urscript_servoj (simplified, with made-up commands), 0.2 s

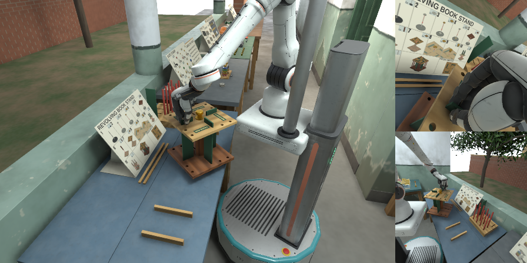R joints -75 9 120 -67 75 92, 313 390 282, 3 -10 -99, 97 -22 5, 1, tips 21 55 176, 33 77 178, 9 77 178, -14 61 79, -31 59 72. Torso joints 575. Base. Camera -312 1052 816, 54 -64 -55, -77 -63 -1
servoj([-1.3129, 0.1613, 2.0990, -1.1631, 1.3033, 1.5999])
rq_move(254)
set_thumb([0.021, 0.055, 0.176])
set_index([0.033, 0.077, 0.178])
set_middle([0.009, 0.077, 0.178])
set_ring([-0.014, 0.061, 0.079])
set_little([-0.031, 0.059, 0.072])
set_torso([0.575])
set_base([0.000, 0.000, 0.0000])

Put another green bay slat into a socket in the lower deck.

servoj([-1.3534, 0.0347, 2.2516, -1.1963, 1.0840, 1.5381])
rq_move(255)
set_thumb([0.022, 0.072, 0.170])
set_index([0.031, 0.068, 0.175])
set_middle([0.008, 0.069, 0.174])
set_little([-0.030, 0.059, 0.072])
